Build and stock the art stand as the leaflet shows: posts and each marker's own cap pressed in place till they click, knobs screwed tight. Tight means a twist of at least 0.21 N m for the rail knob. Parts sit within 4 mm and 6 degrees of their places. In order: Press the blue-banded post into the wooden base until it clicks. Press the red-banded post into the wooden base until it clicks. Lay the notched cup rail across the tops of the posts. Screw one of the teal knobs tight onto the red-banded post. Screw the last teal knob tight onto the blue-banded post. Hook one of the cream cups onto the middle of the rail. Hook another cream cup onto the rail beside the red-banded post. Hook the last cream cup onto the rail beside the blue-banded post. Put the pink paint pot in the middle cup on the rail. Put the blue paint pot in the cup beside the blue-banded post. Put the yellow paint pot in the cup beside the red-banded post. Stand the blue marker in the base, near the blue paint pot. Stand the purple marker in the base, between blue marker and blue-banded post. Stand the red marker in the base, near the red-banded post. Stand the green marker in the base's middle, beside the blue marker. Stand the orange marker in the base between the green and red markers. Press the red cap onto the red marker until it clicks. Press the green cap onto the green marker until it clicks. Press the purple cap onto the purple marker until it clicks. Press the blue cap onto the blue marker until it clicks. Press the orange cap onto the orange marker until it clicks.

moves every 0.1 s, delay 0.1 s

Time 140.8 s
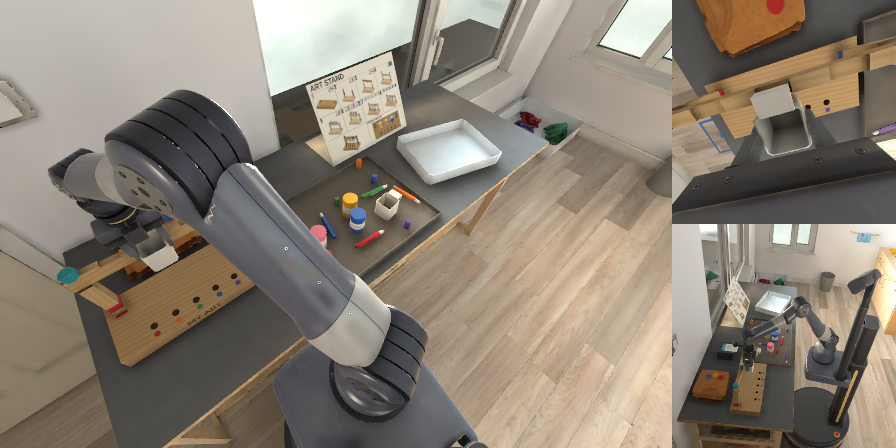C553 R397644338501600500578499562058e465546303

R499503503
R499504502
R500504501
R501504501
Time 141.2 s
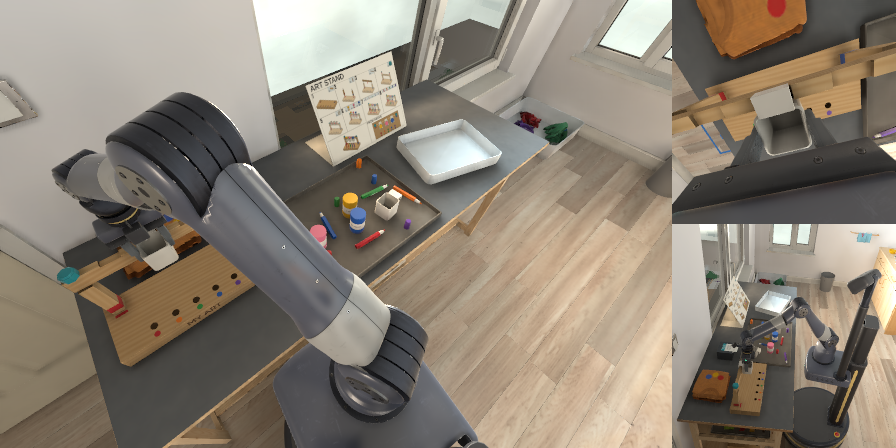C553 R396646339500600500578500562058e464547304

R502504500
R502505500
R501505500
R501505500
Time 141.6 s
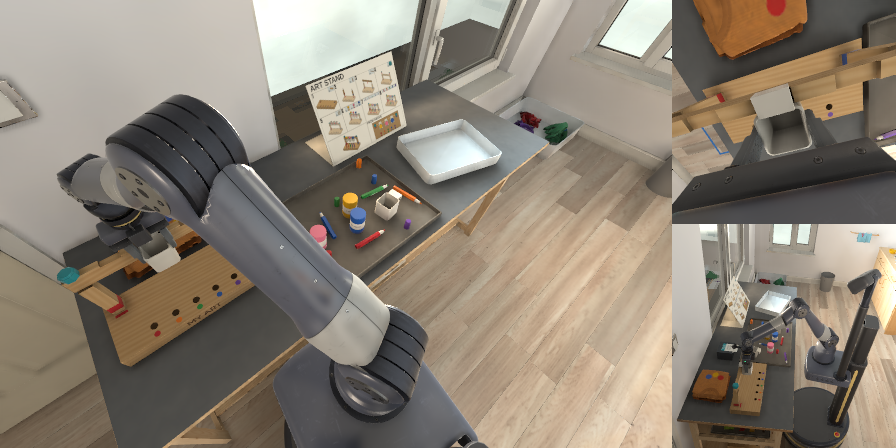C553 R397648339500600500578500562058e463548305

R501504500
R502505499
R502505499
R501505500
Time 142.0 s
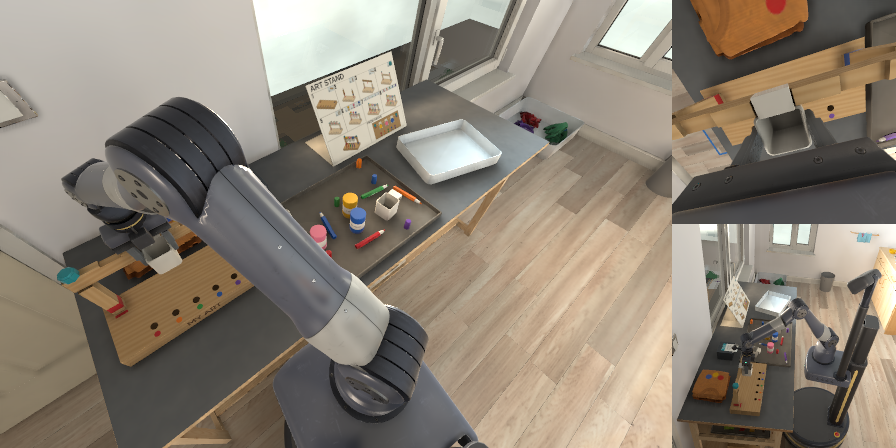C553 R397651339500600500578500562058e462549305

R501505500
R502499500
hold
hold
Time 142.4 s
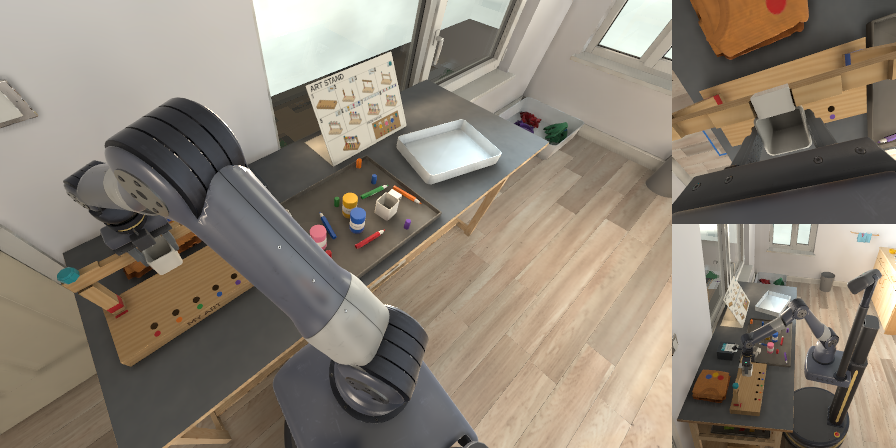C553 R397651339500600500578500562058e462549305

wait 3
R501499500500500500510
R501499500500500500509
hold
hold
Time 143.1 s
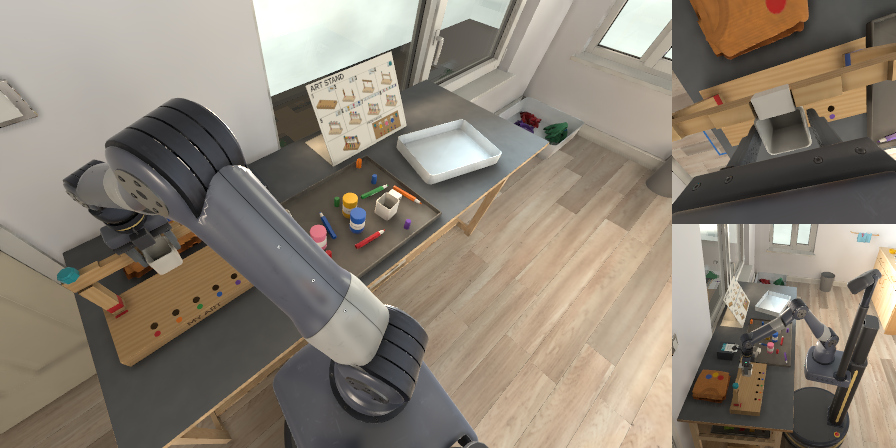C553 R397651339500600500578500562067e462549306

R502495500
R502487500
R502479500
R504475502
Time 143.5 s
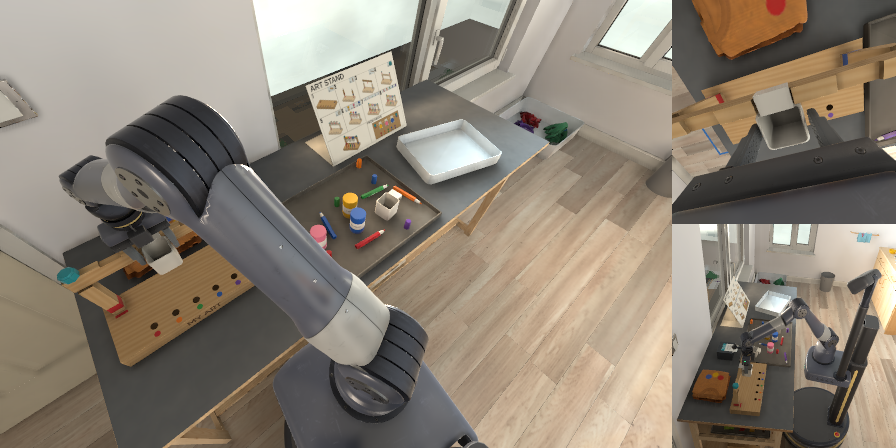C553 R397648340500600500578500562067e463548305

R509473507500500500505
R520473516500501500500
R530473524
R539474531500502500500
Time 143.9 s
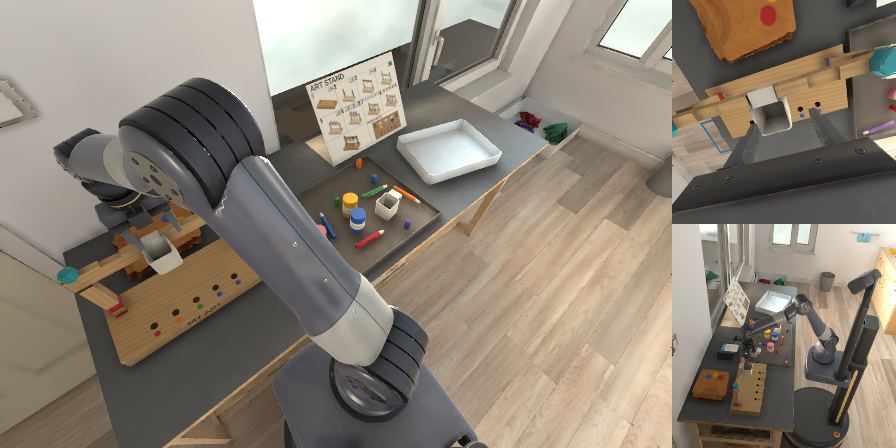C553 R402637344500600500579500562072e468544305

R545476536500503499500
R547480539499504498500
R548486539499504497500
R550493540499504497500
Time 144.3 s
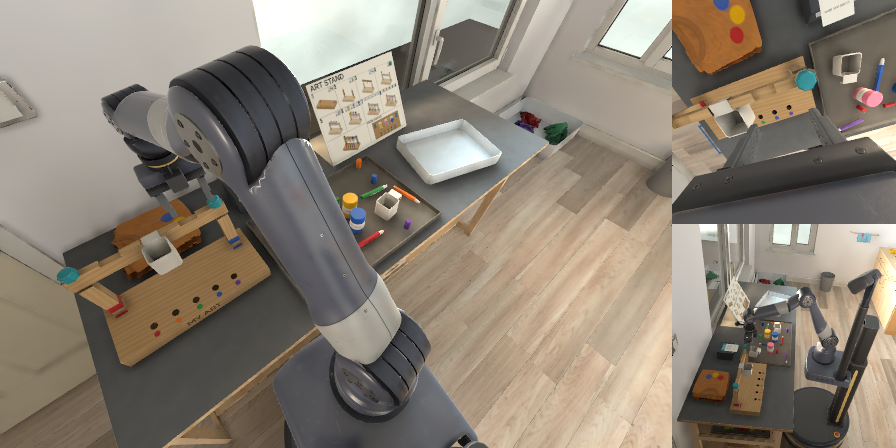C553 R421627360501600499582499558072e479539308

R550501539498503497500
R548511538497503497500
R544522536497504497500
R540534532497504498500
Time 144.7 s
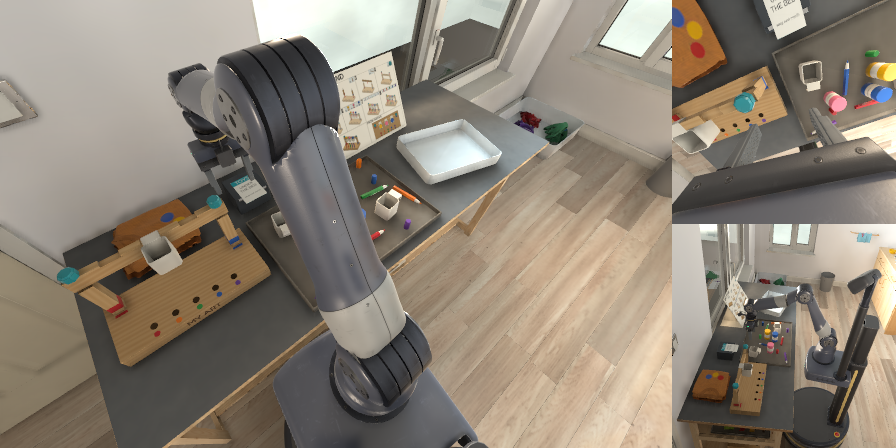C553 R442630377505600495584498554072e486539315

R534543526497503498500
R527551519497503498500
R520555514497503498500
R514555509496502499500
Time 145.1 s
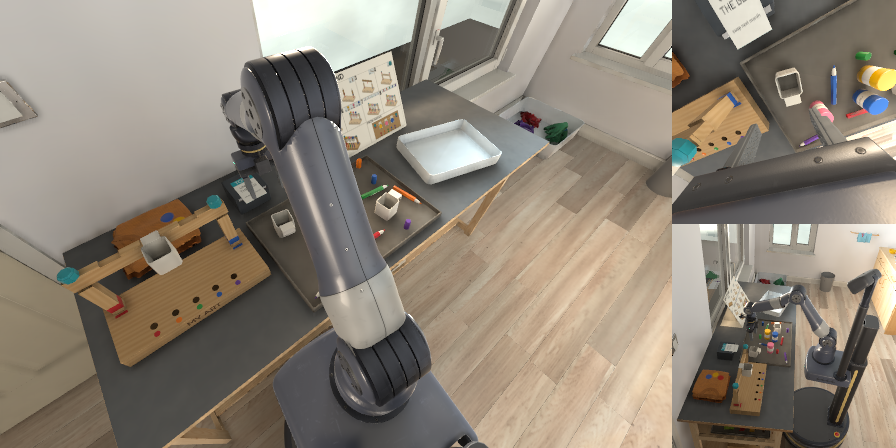C554 R455650387508599489587499549072e487546328

R509550505497502499500
R505543502
R502533501499501500500
R502522500
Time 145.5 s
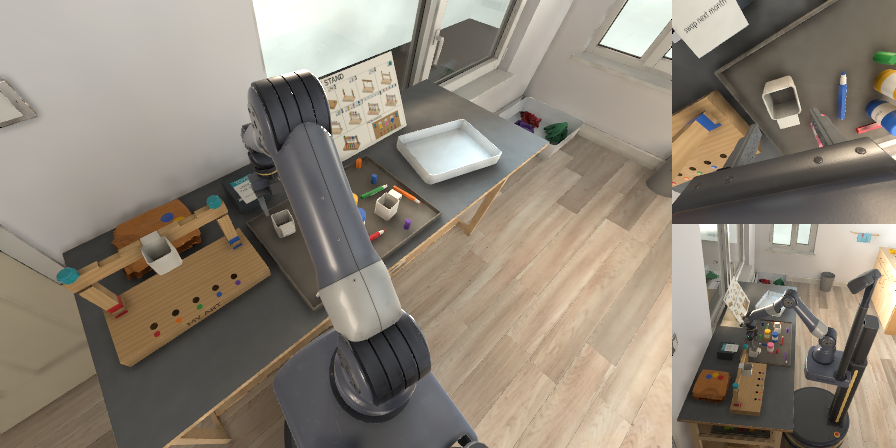C554 R459671389509598485588500547072e484558339

R501514500
hold
hold
hold
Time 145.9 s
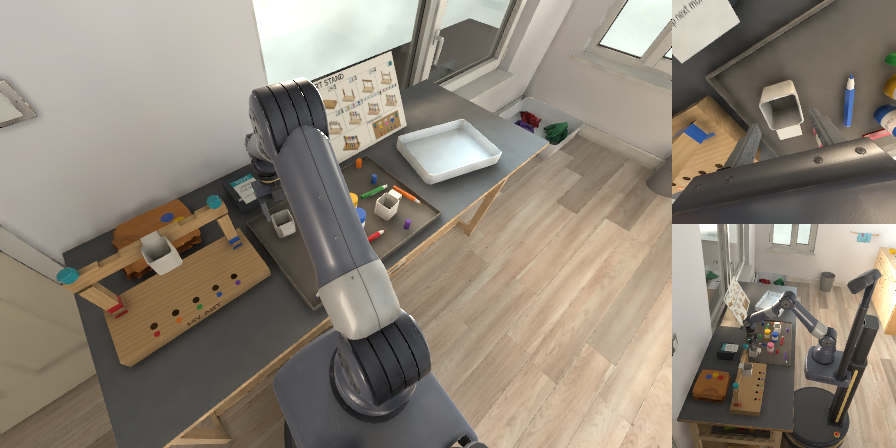C554 R459676389508598484588500547072e483562342

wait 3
R500500499
hold
R500499499
hold
R501499499
R501500499
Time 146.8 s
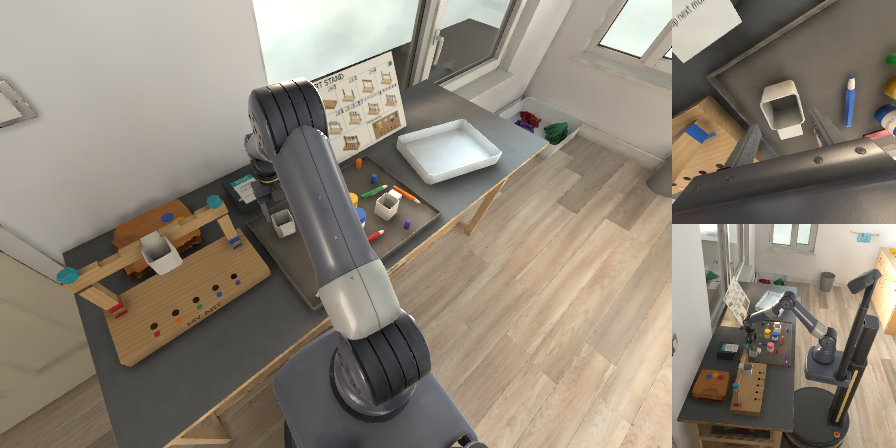C554 R458676389508598484588500547072e483562342

R501505499
R502513499
R502519499
R501520499
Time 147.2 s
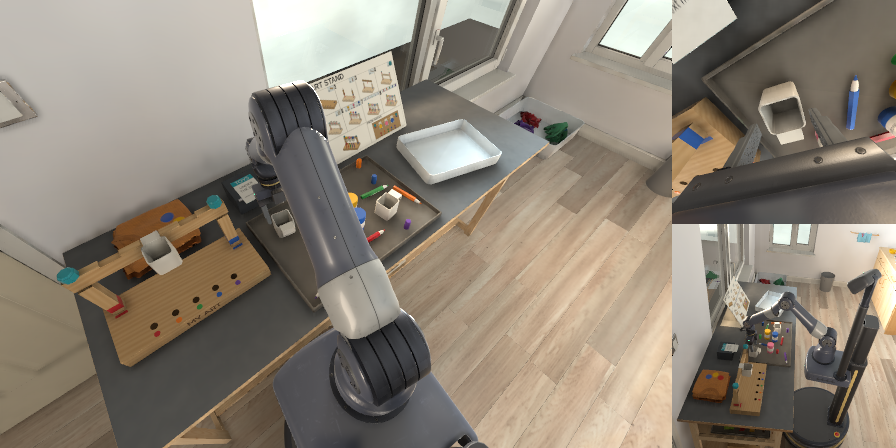C554 R459680389508598484588500547072e482563343

R500518499
R500513500
R501507499
R501502499
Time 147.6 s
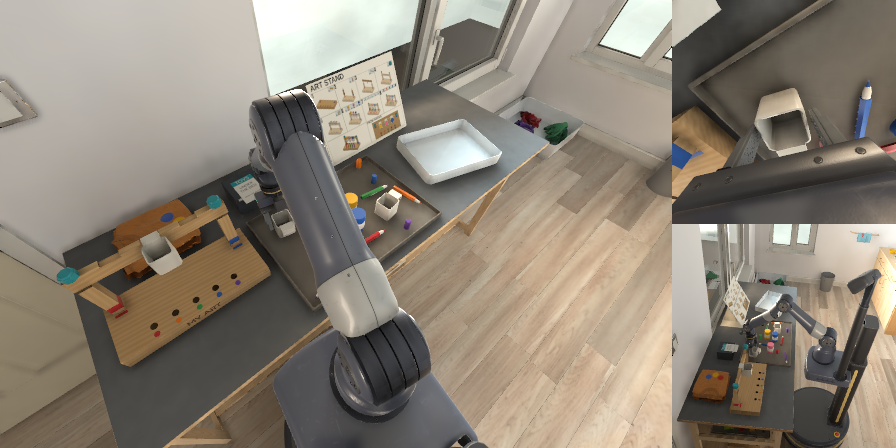C554 R459687389509598484588500547072e481568345

hold
R501499500501500500481
hold
hold
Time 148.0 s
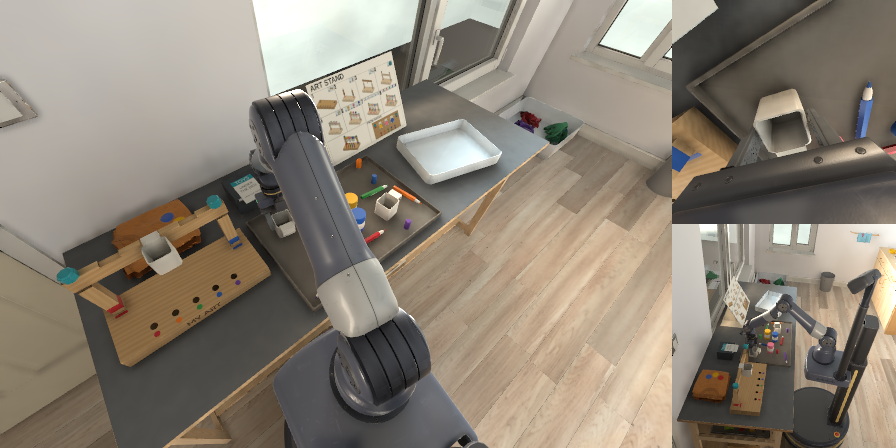C554 R459687389508598485588500547061e481568346

hold
hold
R500499499500500500493
R500499499500500500504
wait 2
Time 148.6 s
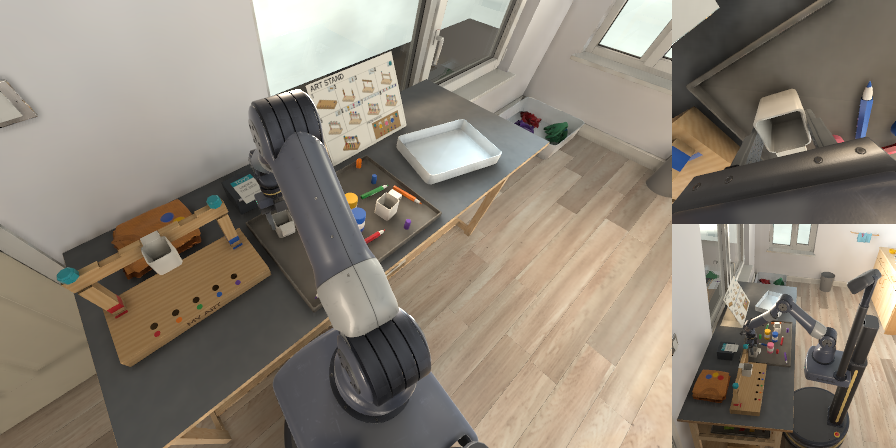C554 R459687389509598485588499547058e481568345

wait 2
R501490500
R501478499500499500500
R498465492500496500500
R494457484500491500500
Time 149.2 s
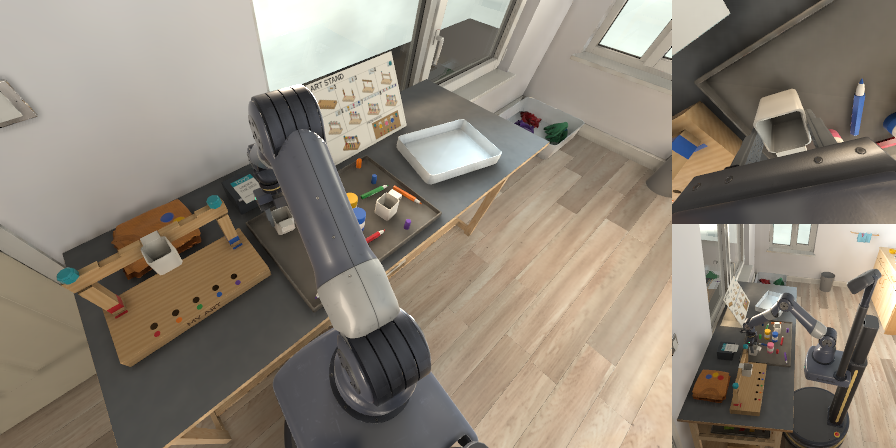C554 R459681388509598485588500548058e482565344

R489455473500480500500
R485457464500468500500
R482462460500460500500
R481468460499456500500
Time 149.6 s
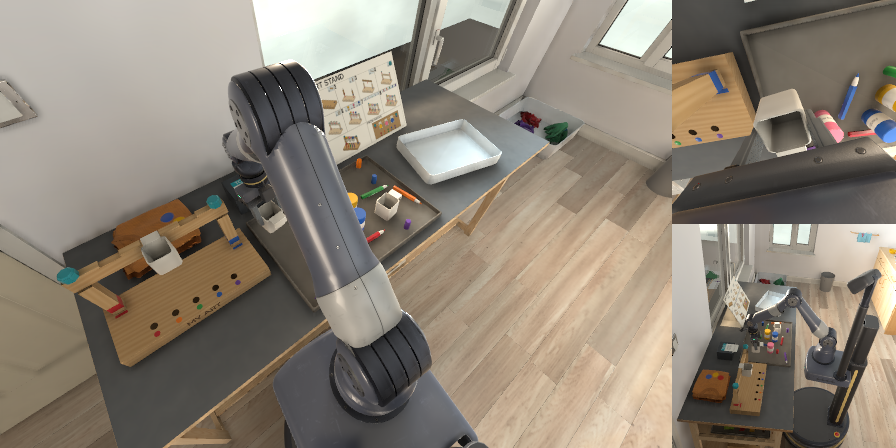C554 R453663376513599490565499576058e482551331

R480473461499455499500
R479475460499454499500
R478478460499455500500
R477479460499454501500
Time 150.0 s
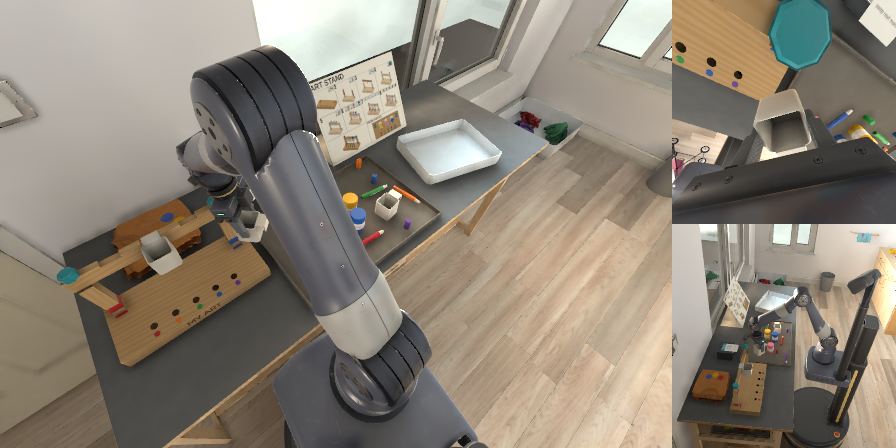C553 R444651359518598500502500600058e480541315

R475480460500454500500
R473482460500455500500
R471484461499454500500
R470485461499454500500
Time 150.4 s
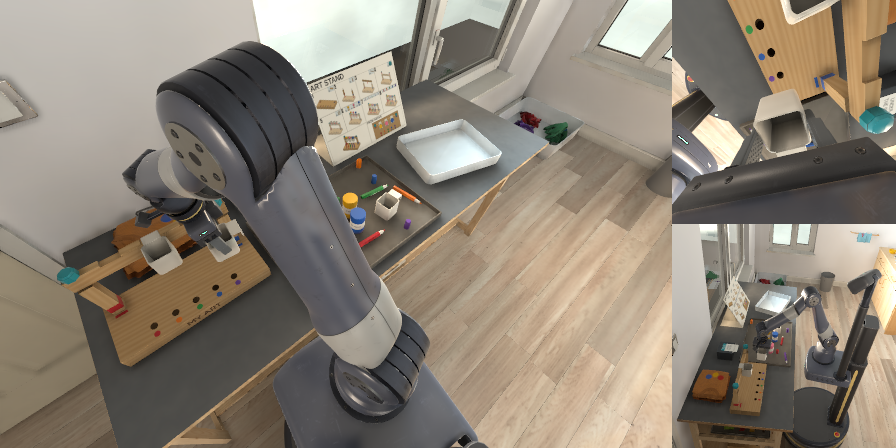C553 R432643342514598511438500578058e481535301

R467486461499454501500
R465488463499455501500
R461490465499454501500
R458493467500454500500
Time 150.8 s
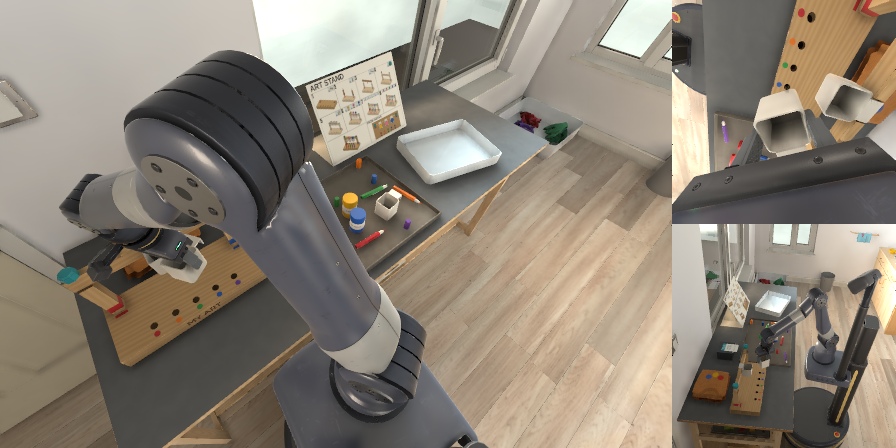C553 R417638326504599517402500521058e481533292

R456497474500456500500
R454501482499460501500
R453506495499467501500
R455510506500474501500
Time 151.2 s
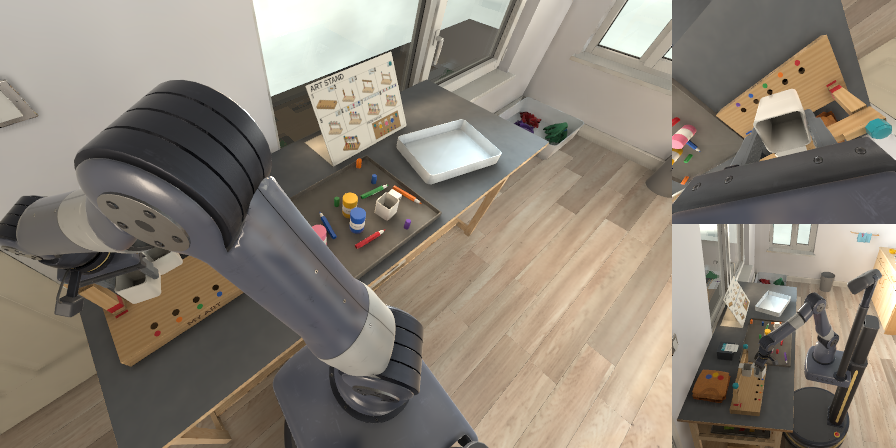C553 R397637316494599515409501459058e474536288

R463512515500482501500
R472511519500490501500
R482508517500496501500
R490506513
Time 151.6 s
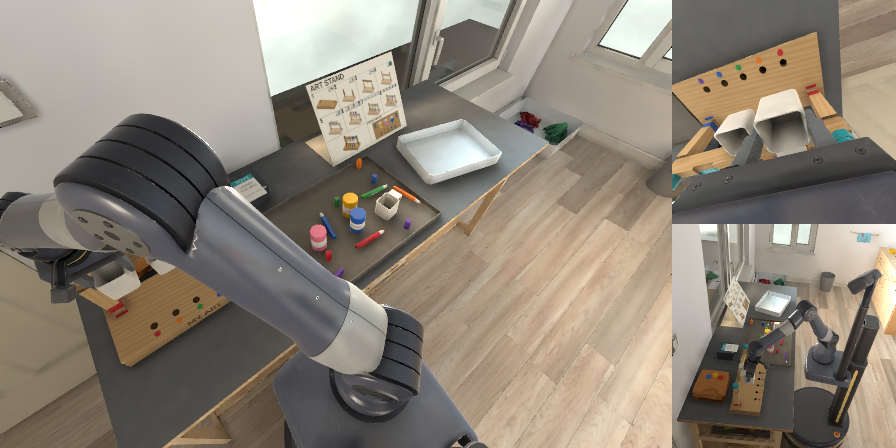C553 R382642322490599513421500438058e462545292

R496502507
R500500502500499500500
hold
hold
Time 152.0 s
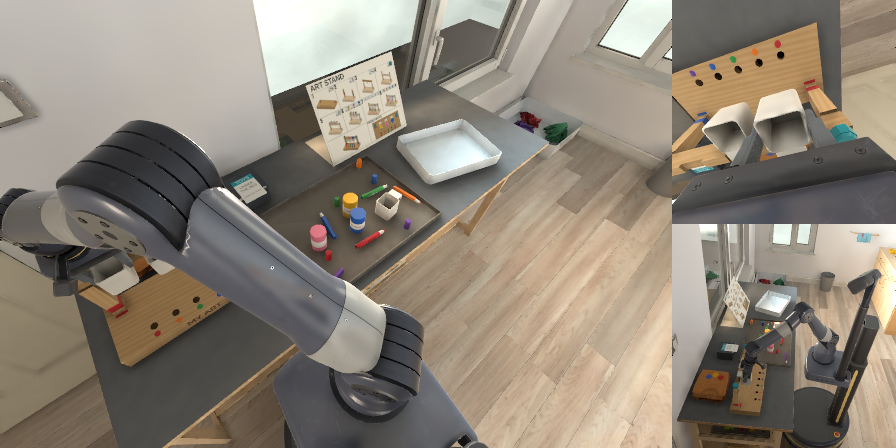C553 R380643324490599513422500437058e459548294

hold
hold
R502499501
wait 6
R500500501
R499501502
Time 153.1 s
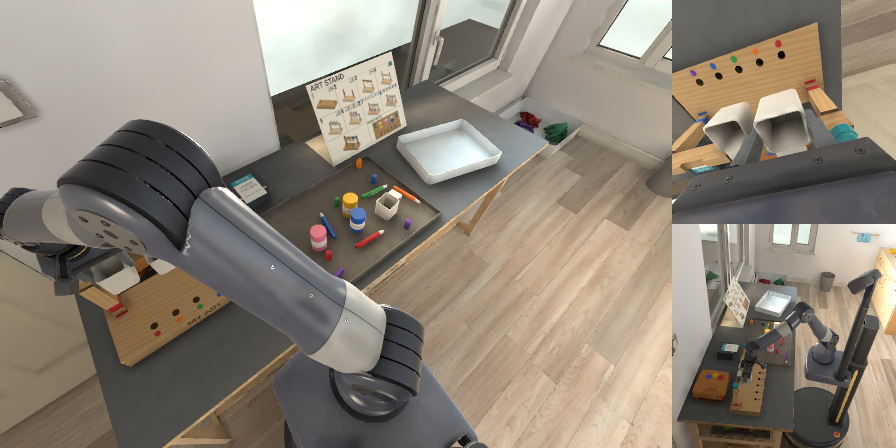C553 R380643324490599513422500437058e459547294

R498502503
R498502503
R499503503
R500504502
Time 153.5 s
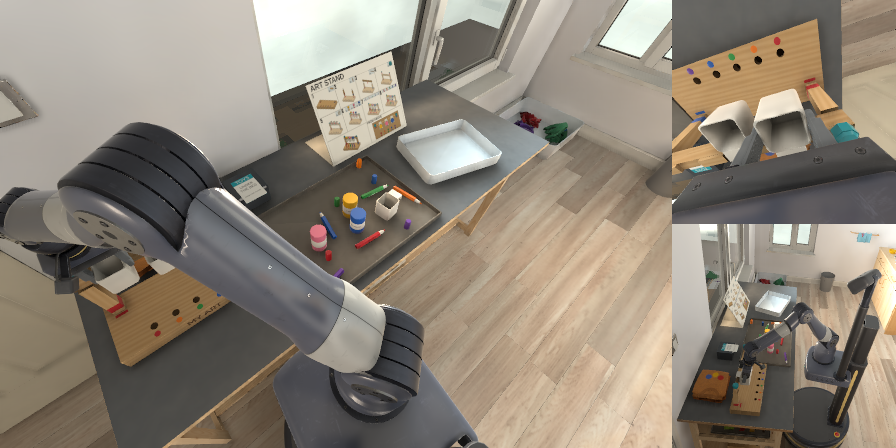C553 R379645326490599513422500437058e458549295

R501505501
R501505500
R501505499
R501504499
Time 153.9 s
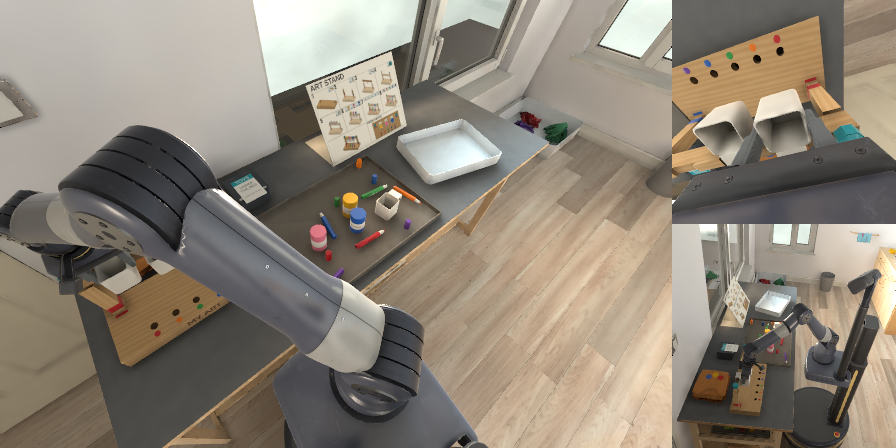C553 R378647326490599513422500437058e457550296

R502504500
R502505500
R501505500
R501505500
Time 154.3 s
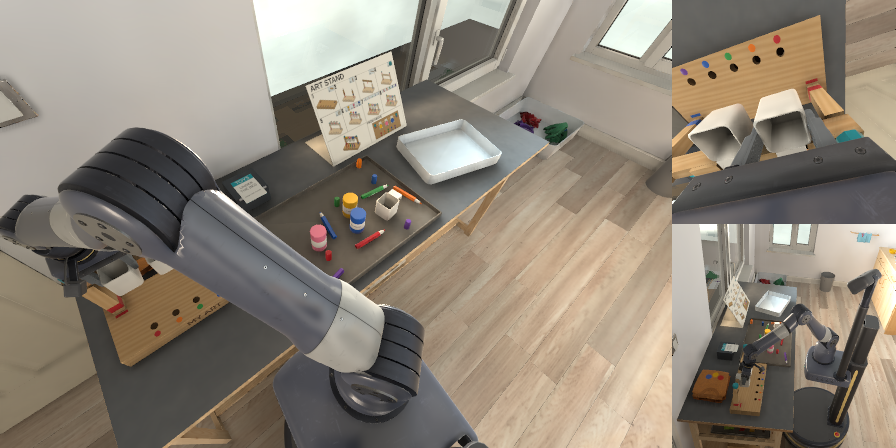C553 R379649326490599513422500437058e456551296

R501504500
R501505500
R501499500
hold
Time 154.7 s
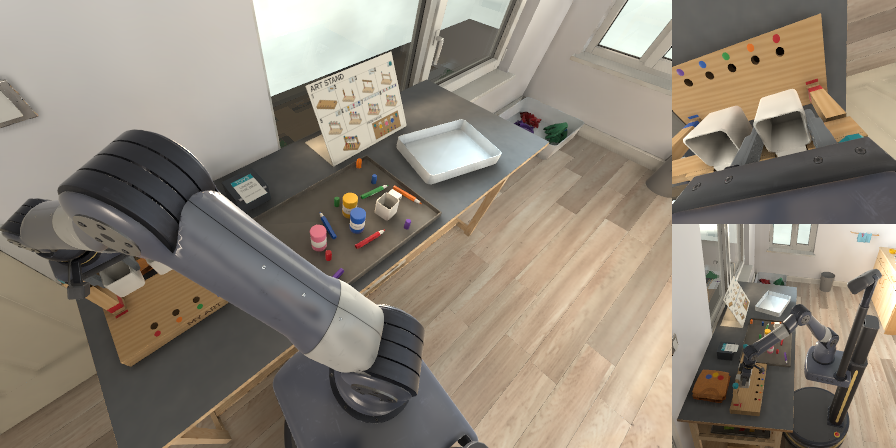C553 R378651326489598514422500437058e455551296

R501499500
hold
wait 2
R501499500500500500510
R501499500500501500509
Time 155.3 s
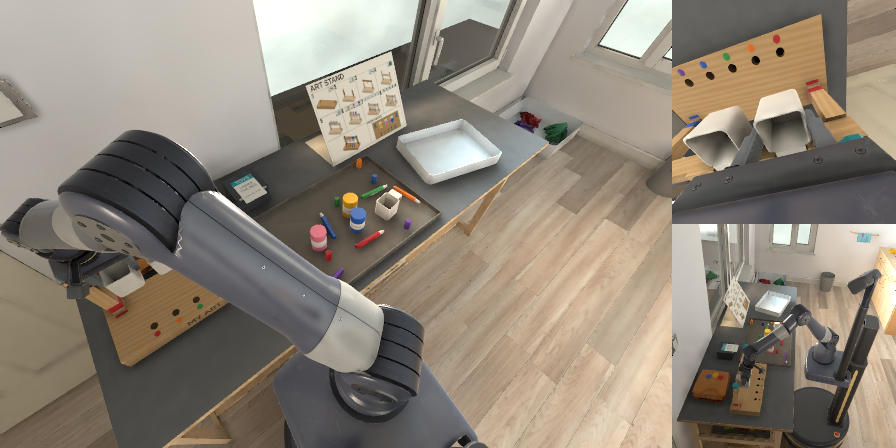C553 R378651326490599513422500437058e456551296

hold
hold
R502496500
R502487500
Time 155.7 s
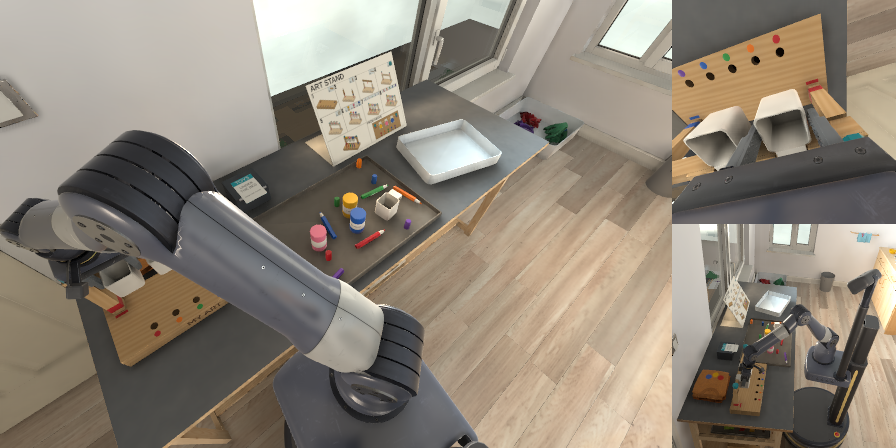C553 R378651326490599513421500438067e455551296

R502477500500499500500
R504469501500500500500
R511466505500502501505
R524470512500506501500
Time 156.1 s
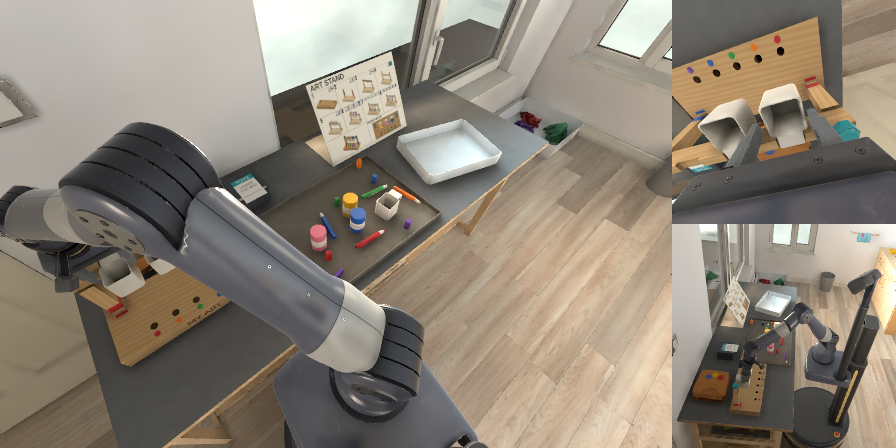C553 R379642326490599513422500438067e459548295

R537476518499512501500
R549484524498521502500
R557490528497531503500
R559496529496539503500
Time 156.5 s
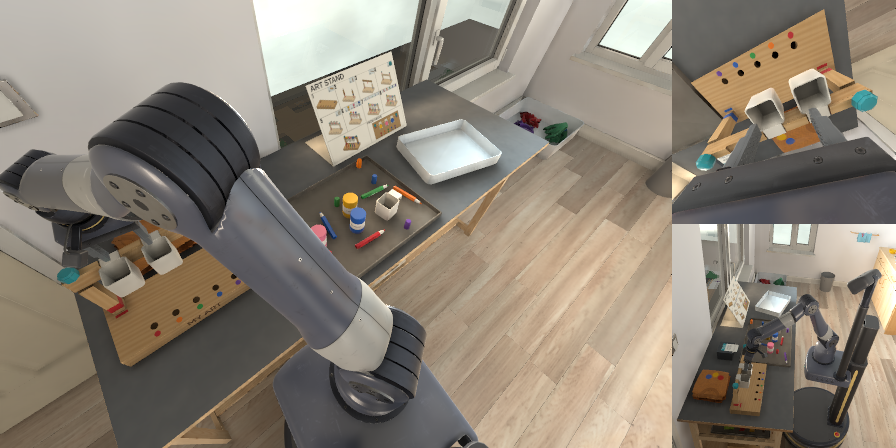C553 R393632334490599514411497454072e471539296

R557500528496545503500
R556504527496548502500
R555505527496548503500
R553506526496548503500
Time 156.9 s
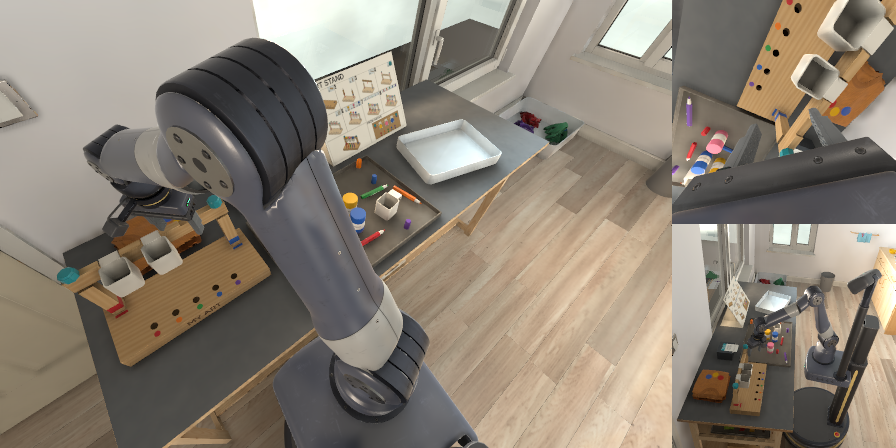C553 R418632346494599513402492517072e485533298

R553507526496548503500
R553509526497549502500
R553509526498549502500
R552510526498549502500
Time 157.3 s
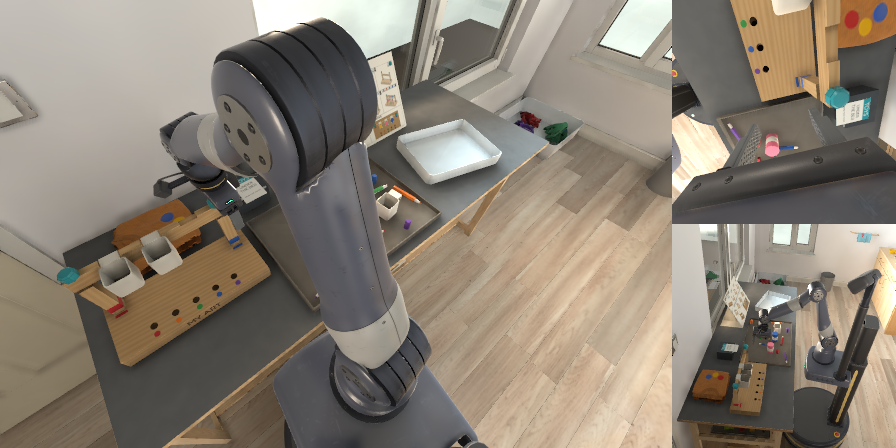C553 R441635357497599511438490578072e493531300

R553511526498549503500
R551511525498548503500
R552512525498549502500
R551513525498548501500
